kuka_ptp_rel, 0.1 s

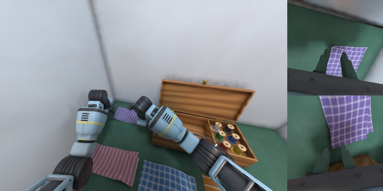R joints 74 1 -53 79 26 -104 -23, 557 -10 42, 25 -7 -97, 93 -25 26, 28. L joints 63 0 -3 80 5 -104 80, 625 216 46, 25 -7 -97, 93 -25 26, 28. Torso joints 430. Base. Head 0 38. Camera 188 0 552, 79 0 -62, 0 -100 0

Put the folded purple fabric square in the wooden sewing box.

R: PTP_REL {A1 0.63, A2 -0.66, A3 1.21, A4 -2.16, A5 1.86, A6 -0.52, A7 -1.10}
L: PTP_REL {A1 1.85, A2 -0.12, A3 -0.27, A4 -2.85, A5 -0.28, A6 -1.59, A7 0.09}
